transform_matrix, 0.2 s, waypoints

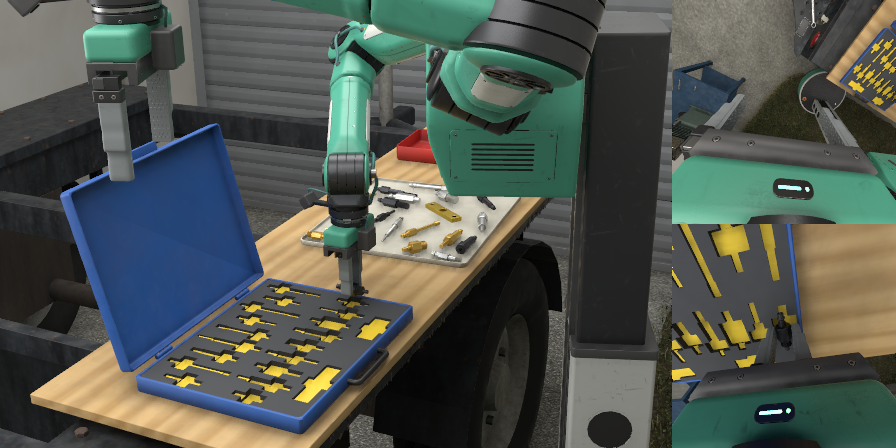R 305 -187 62, 0 0 -100, -33 -94 0, 23. L 389 560 550, 0 0 -100, 0 -100 0, 110. Base. Camera 64 1437 827, 15 -92 -37, -99 -15 -4
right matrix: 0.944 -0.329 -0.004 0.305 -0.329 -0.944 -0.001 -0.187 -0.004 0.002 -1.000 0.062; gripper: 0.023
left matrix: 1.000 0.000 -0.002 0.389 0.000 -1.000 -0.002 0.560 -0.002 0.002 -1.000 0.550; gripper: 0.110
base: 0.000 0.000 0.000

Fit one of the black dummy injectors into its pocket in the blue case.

right matrix: 0.944 -0.329 -0.004 0.305 -0.329 -0.944 -0.001 -0.188 -0.004 0.002 -1.000 0.056; gripper: 0.000
left matrix: 1.000 0.000 -0.001 0.389 0.000 -1.000 -0.001 0.560 -0.001 0.001 -1.000 0.550
